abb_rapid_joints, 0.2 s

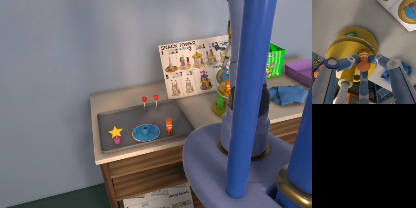R joints 33 36 -10 89 7 55 54, 448 -333 174, 0 0 -100, -17 -99 0, 21, tips 0 -19 146, 15 9 146, -17 10 146. Torso joints 530. Base. Camera -363 517 711, 76 -39 -52, -50 -86 -7
MoveAbsJ [33.5,36.1,-10.2,89.4,7.2,55.3,53.9], vmax, fine, tool0;
g_MoveTo 21.5;
Set_thumb [0.0,-18.7,145.9];
Set_index [15.2,9.1,146.3];
Set_middle [-17.3,9.7,146.0];
Set_torso [529.8];
Set_base [0.0,0.0,0.0];

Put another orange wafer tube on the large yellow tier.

MoveAbsJ [33.5,36.1,-10.2,89.4,7.2,55.2,53.9], vmax, fine, tool0;
g_MoveTo 22.9;
Set_thumb [0.0,-19.9,145.9];
Set_index [16.4,9.7,146.4];
Set_middle [-18.5,10.3,146.0];
Set_base [0.2,0.1,0.0];
